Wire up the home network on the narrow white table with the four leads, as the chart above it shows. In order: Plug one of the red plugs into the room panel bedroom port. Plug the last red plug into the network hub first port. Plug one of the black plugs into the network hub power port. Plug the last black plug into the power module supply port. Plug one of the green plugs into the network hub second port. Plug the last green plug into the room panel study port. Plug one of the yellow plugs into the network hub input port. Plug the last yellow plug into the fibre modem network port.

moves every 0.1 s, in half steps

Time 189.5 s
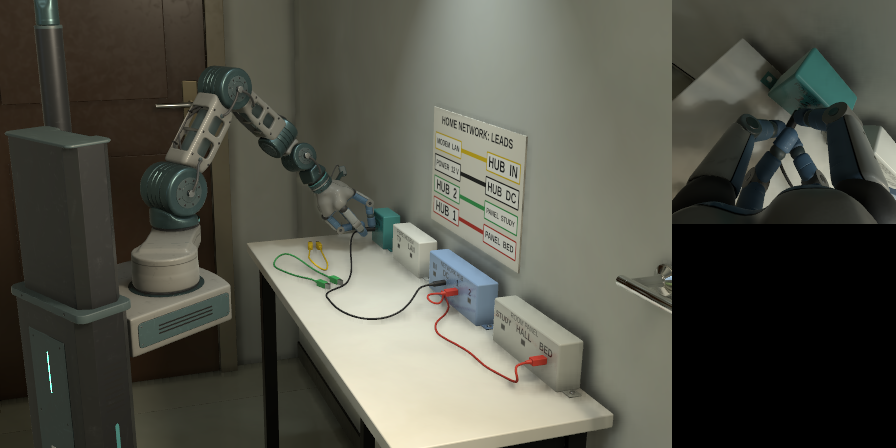C517 R517658774561578516525500403000t500491656i531500658m500509657r510500641e437559730

Rt500510496i498500499m500478486r487500510
Rt500513495r485500511
hold
R506500502t500503498i500500501m500495497r497500502
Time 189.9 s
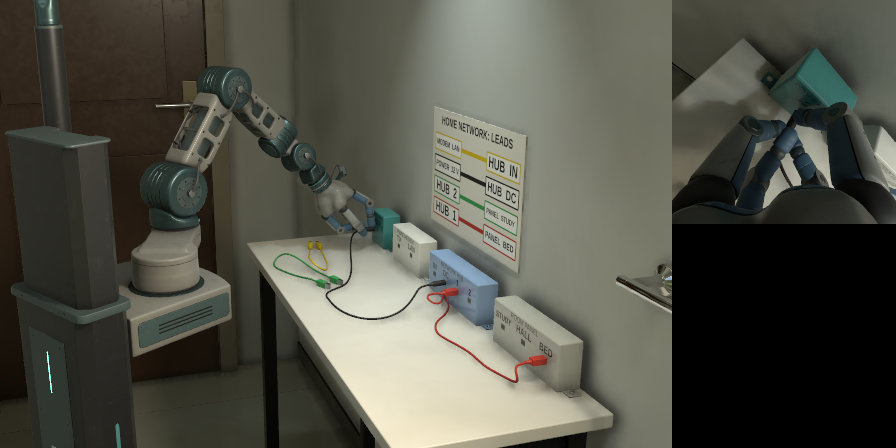C517 R517658774561578516525500403000t500492657i531500657m500509657r509500642e437559730

R512500502t500504496m500491495r495500503
R516500504t500506495m500488493r492500505
R518500504t500508494i500500499m500484490r490500507
R518500504t500510494m500482488r487500509
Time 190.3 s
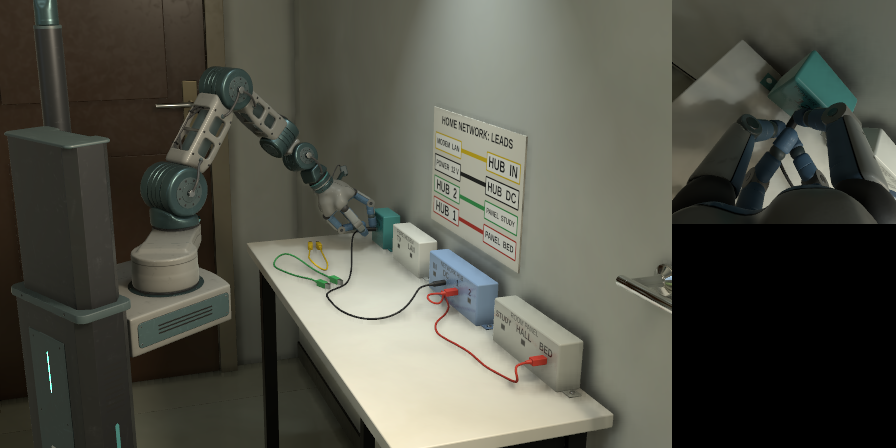C517 R518658775561578515525499403000t500491656i530500658m500509657r509500640e438560730

R520500502502500500500t500513493m500479486r485500511
R520500502
hold
hold
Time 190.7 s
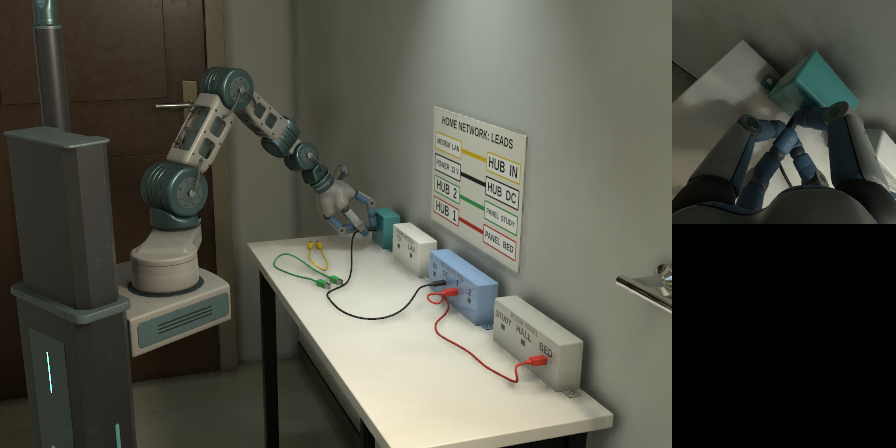C517 R518658775560578516526500403000t500492656i531500657m500509656r509500640e439560730

R522498502
R524498502
R528496504
R528496504t500504499i500500501m500494497r496500505
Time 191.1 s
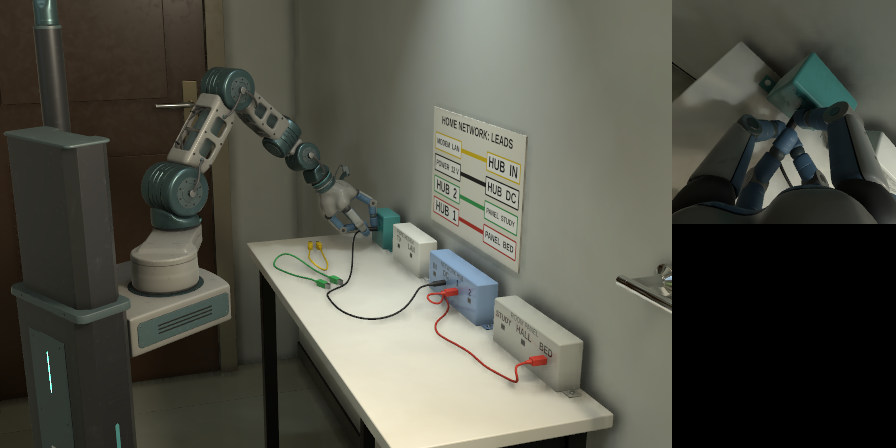C517 R519659775560579516526500403000t500492656i530500656m500509656r509500640e439560730

R526494504t500505499i500500502m500491496r495500507
R528494504t500508498i500500503m500488494
R528496504t500510496i501500503m500484491r493500508
Rt500511494i502500503m500481489r490500509
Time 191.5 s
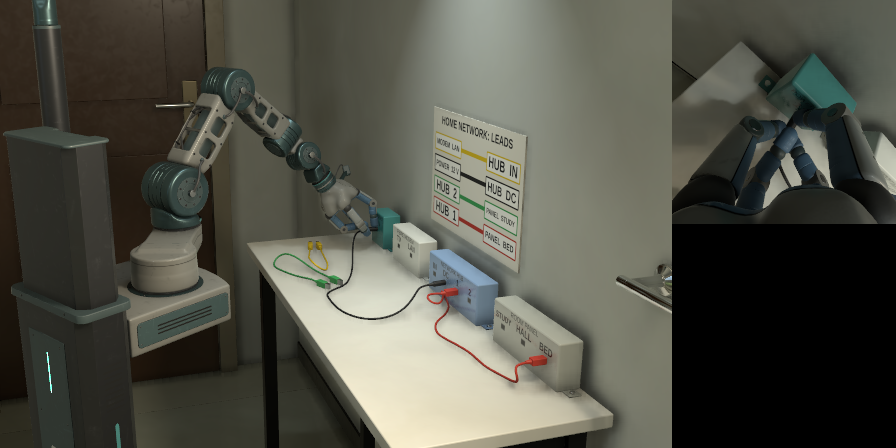C517 R519658775560579516526500403000t500492658i530500658m500510657r510500642e440560730

Rt500512492i503500502m500479487r488500509
hold
hold
R522498502
R516498500
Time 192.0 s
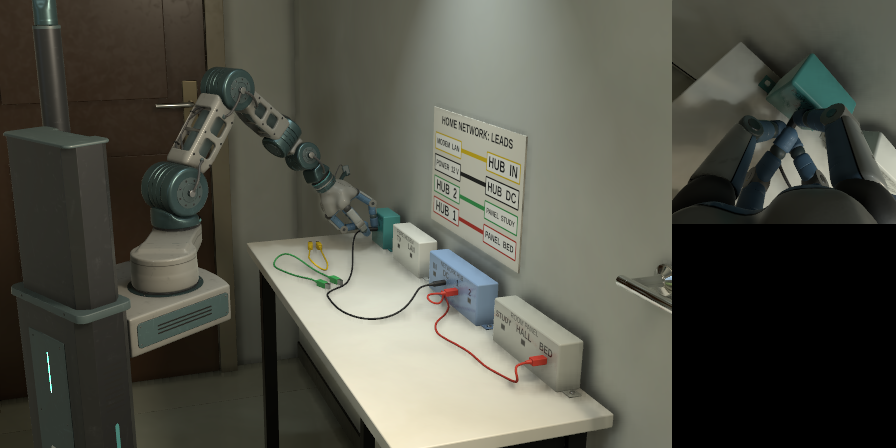C517 R519658775560578516526500403000t500492657i529500658m500510657r510500642e439560730

R508498498
R500498496
R496498496t500502499i501500499m500494497r496500502
R494498494t500504497i501500497m500490494r494500503
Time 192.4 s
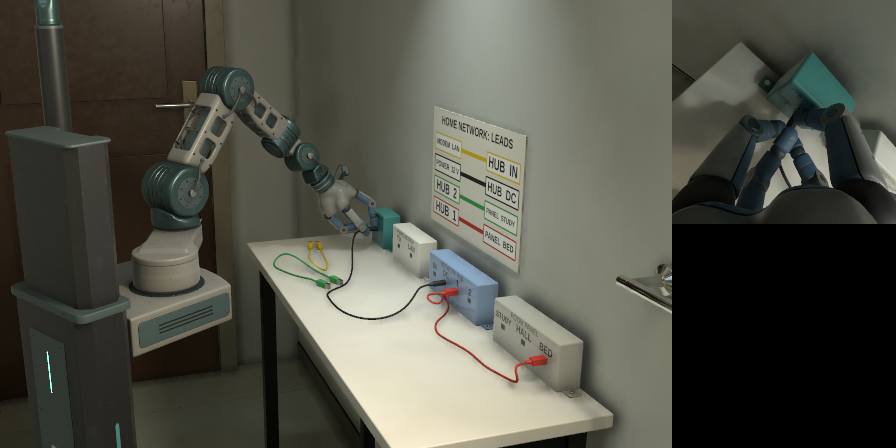C517 R518658775561578516525500403000t500492657i531500659m500510657r510500642e438559730

Rt500506496i502500497m500487492r491500504
R496498498t500509493i501500496m500484489r490500505
Rt500513492i500500499m500482488r488500507
Rt500515490i499500501m500480486r487500509
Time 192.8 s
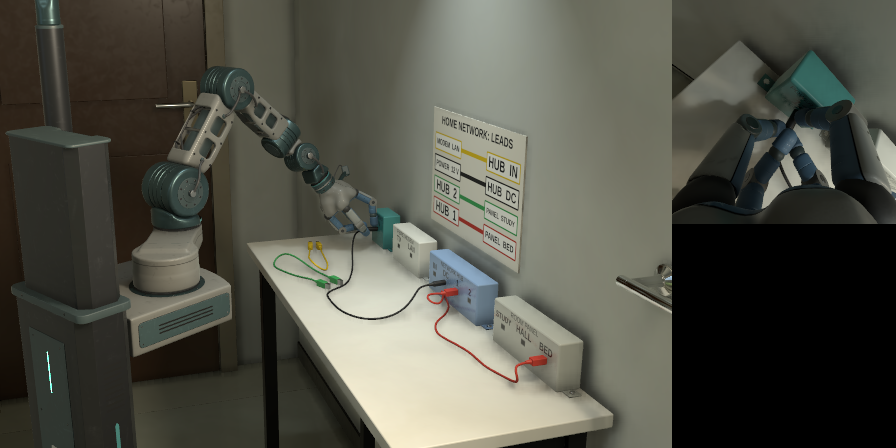C517 R519658774561578516525500403000t500491656i532500655m500508656r508500640e438559729

Rt500504494i503500502m500498496r488500511
Rt500491496m500510500r490500510
R494496498t500486497m500510500r492500509
Rt500483498m500510500r493500508
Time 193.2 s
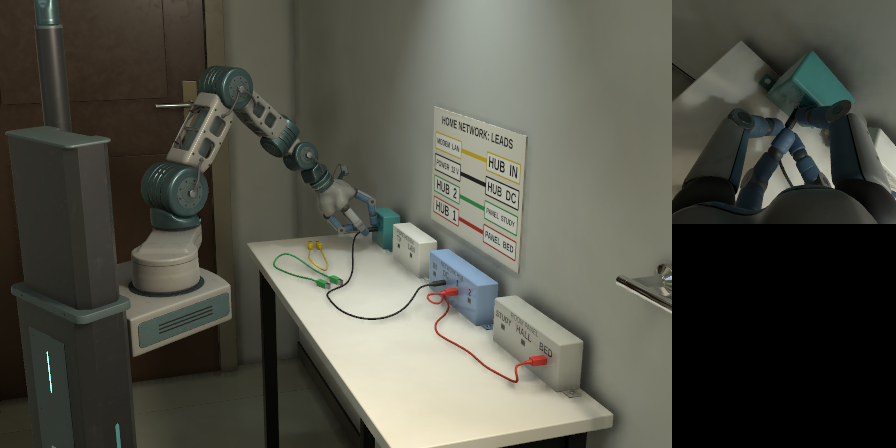C517 R518658774561578516525500403013t500483653i534500657m500515656r503500646e438559729

Rt500494503m500507501r501500501
Rt500502504m500503501r506500496
Rt500506504m500500501r510500492
Rr507500493
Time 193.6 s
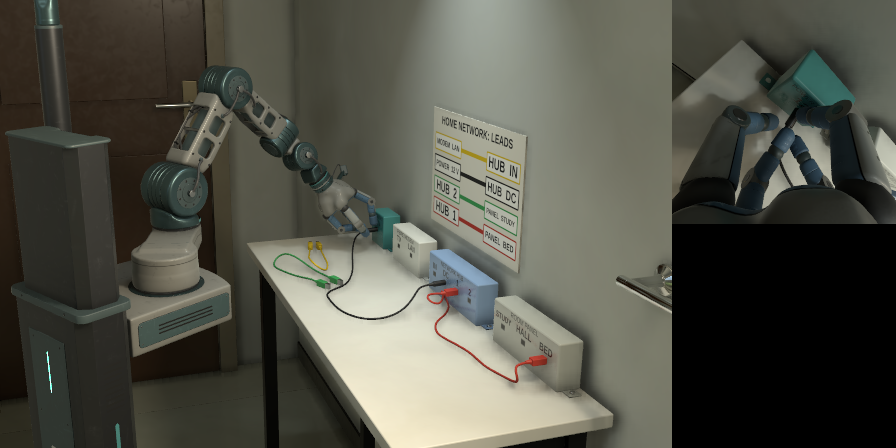C517 R517658774561578516525500403023t500479657i535500657m500521657r507500644e438559729

R502500500r501500498
R500500500
Rr497500502
Rm500500501
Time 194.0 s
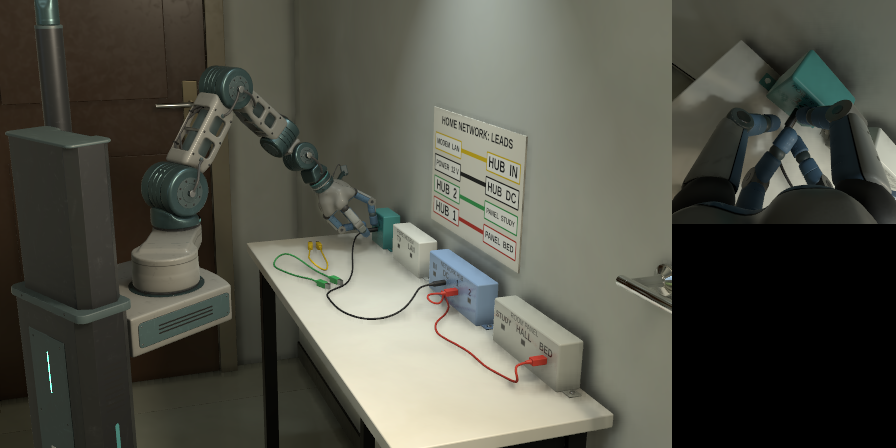C517 R518658774561578516525500403020t500480657i535500657m500520657r508500642e438559729

hold
Rr499500501
R498496500
R494490498
R488478490500502502500
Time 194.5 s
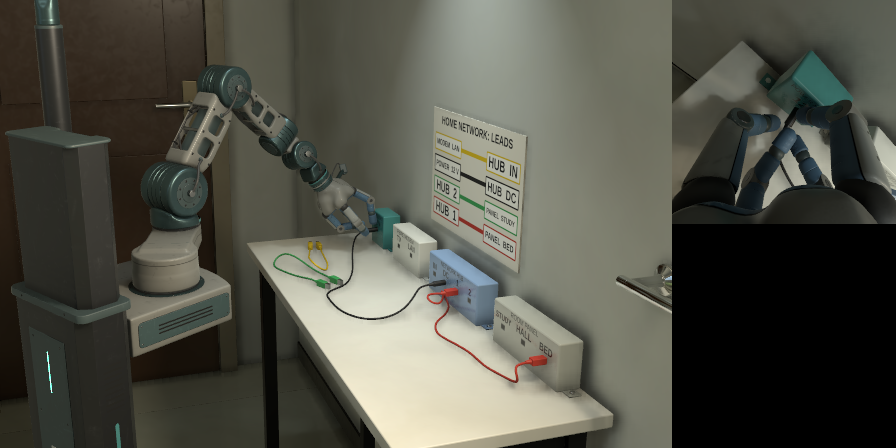C517 R517656774560578516525500403021t500480657i535500657m500520658r507500643e437559729

R482470478498506504500
R476466462498514506500
R473464446498522510500
R471468430498532518500
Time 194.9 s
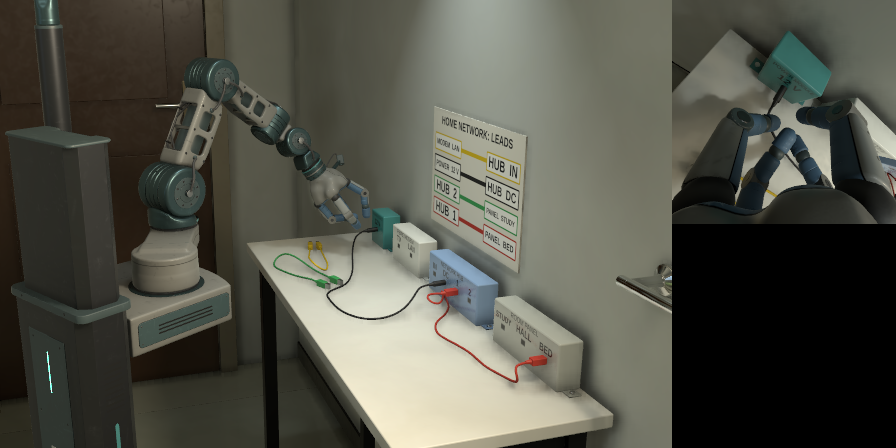C517 R511649764557582508513501401021t500480657i535500657m500520658r507500643e431554723

R469478420500542524500
R471488418502550526500
R471494416502556528500
R473496416504558530500
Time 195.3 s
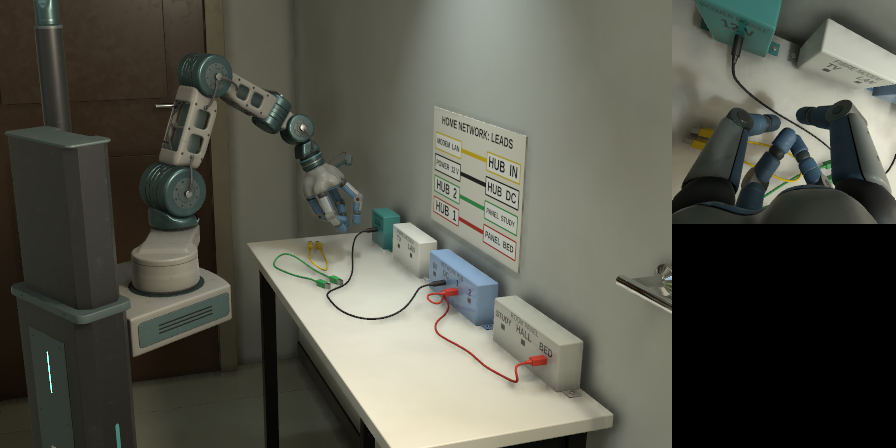C517 R505647748543590493481502402021t500480657i535500657m500520658r507500643e428551717

R475498416508558530500
R475500414512558528500
R473504416514554526500
R473510420514548522500
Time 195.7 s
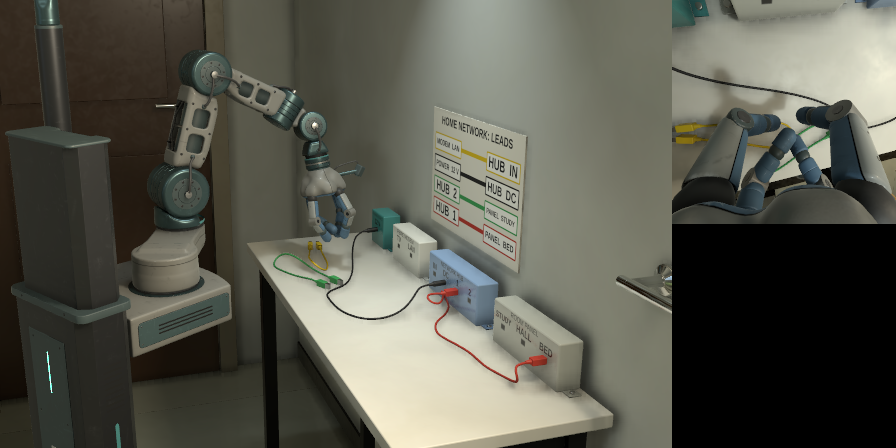C517 R498647728517598488439501421021t500480657i535500657m500520658r507500643e429549710

R475516424512540518500
R477526434508528514500
R481534444506520508500
R487534458504514504500
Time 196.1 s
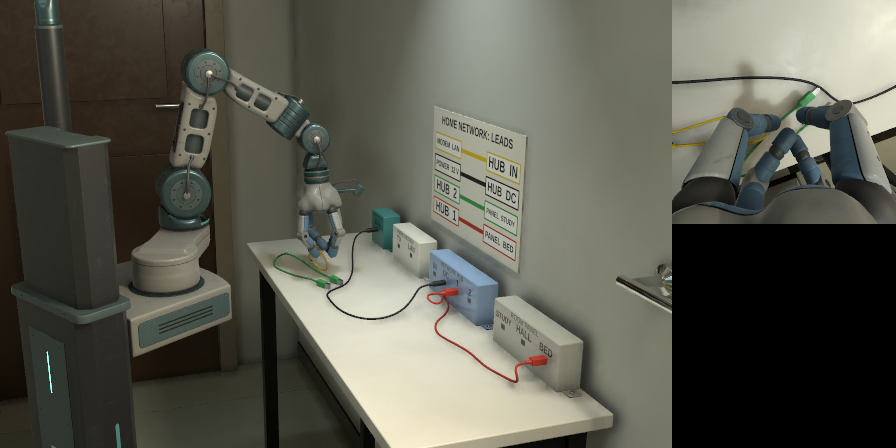C517 R492653715507599492424500435021t500480657i535500657m500520658r507500643e430548705

R490530472504508504500
R494524486
R498516494
hold
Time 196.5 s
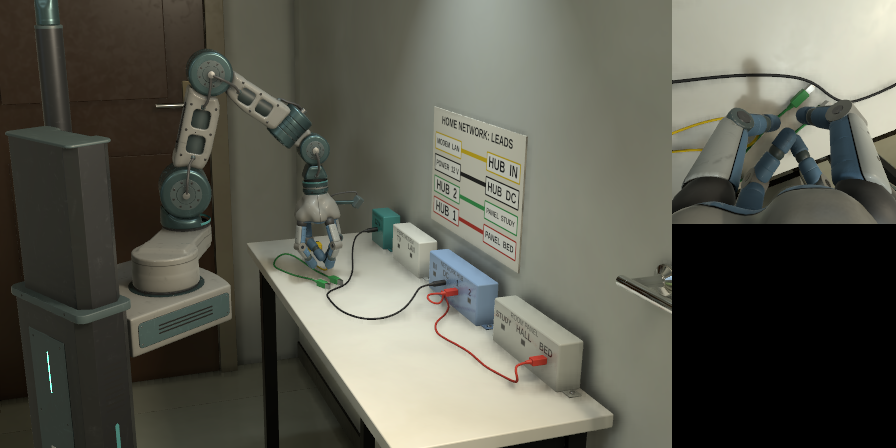C517 R491658712505600494423500437021t500480657i535500657m500520658r507500643e432548704

hold
hold
Ri513500500m500496499r504500494
Rm500496499
Rm500496500r504500495
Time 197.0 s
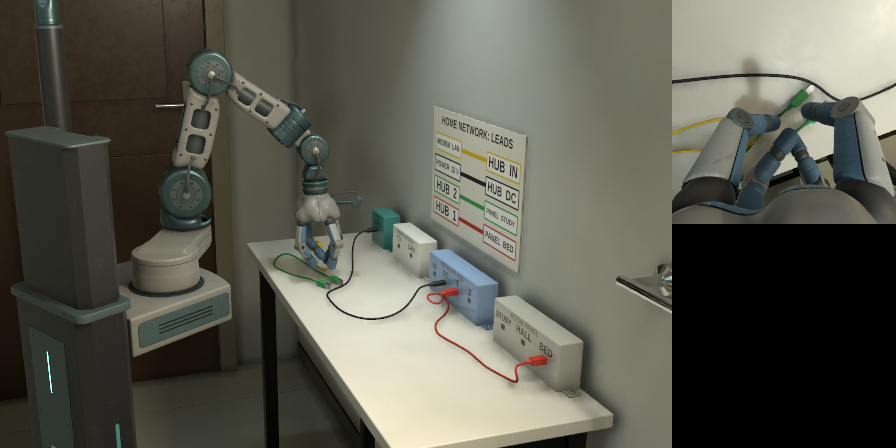C517 R491658712505600493423500437018t500480657i545500657m500517657r510500638e433548704

hold
hold
hold
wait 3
R508502504508502506500
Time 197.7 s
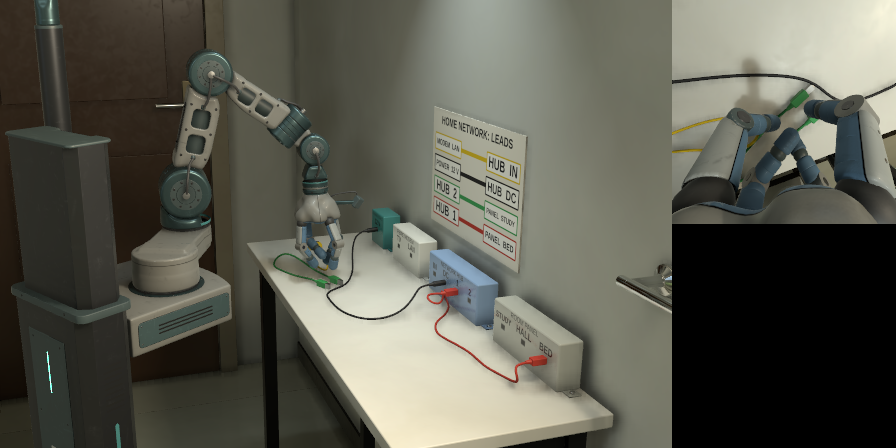C517 R491658712505600494423500437016t500480657i548500657m500516658r512500637e433548704

R516502508516502512500
R524504510522500518500
R524506512528500522500
R524506512528502522500
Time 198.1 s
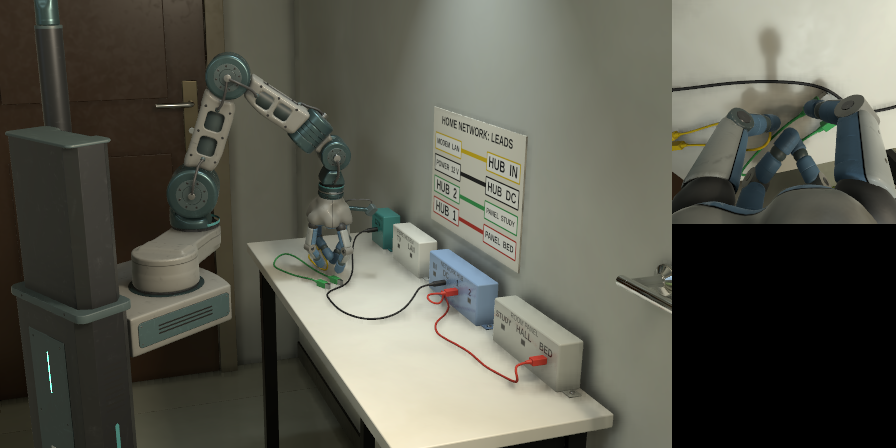C517 R496659715491599511422500437016t500480657i548500657m500516658r512500637e443550701

R524508510526502520500
R516512506520500514500
R510516500514500510500
R514514496
